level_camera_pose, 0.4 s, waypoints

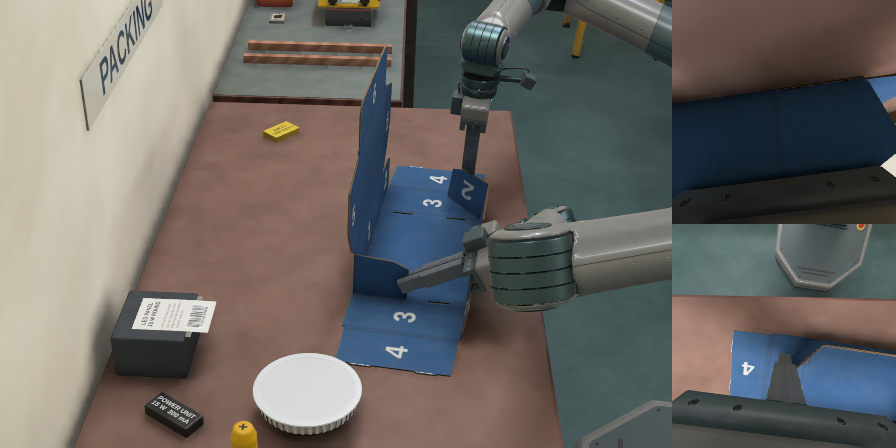R 245 970 1690, -4 100 1, -20 0 -98, 0. L 115 1003 1385, -85 49 17, -20 0 -98, 2. Base. Camera 1041, 0 54 84, 100 0 0
R561743673496600501480500402000 L529751596415549517480500402002 B500500500

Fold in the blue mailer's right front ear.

R550742654495600501480500402000 L528755596414547517480500402000
